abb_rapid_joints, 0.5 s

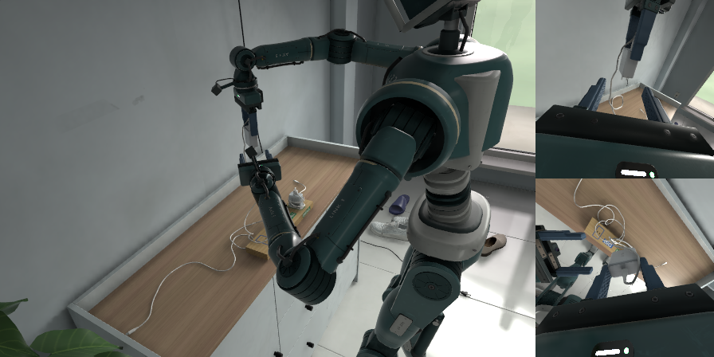R joints 100 -1 -95 54 -79 92 0, 545 27 362, 0 -1 -100, 81 -58 0, 50. L joints 21 51 -45 114 -26 2 -105, 490 95 310, 66 -75 1, -75 -66 1, 64. Torso joints 485. Base. Camera -104 895 809, 49 -71 -50, -84 -53 -8
T_ROB_R: MoveAbsJ [99.6,-0.9,-95.1,54.0,-79.5,91.9,0.4], vmax, fine, tool0;
T_ROB_R: g_MoveTo 50.1;
T_ROB_L: MoveAbsJ [20.5,50.5,-45.2,114.4,-25.7,1.6,-104.6], vmax, fine, tool0;
T_ROB_L: g_MoveTo 64.1;
Set_torso [484.8];
Set_base [0.0,0.0,0.0];

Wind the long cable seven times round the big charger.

T_ROB_R: MoveAbsJ [98.3,-1.0,-92.5,53.6,-81.8,93.4,-63.9], vmax, fine, tool0;
T_ROB_R: g_MoveTo 40.3;
T_ROB_L: MoveAbsJ [20.5,50.5,-45.2,114.4,-25.7,1.5,-104.6], vmax, fine, tool0;
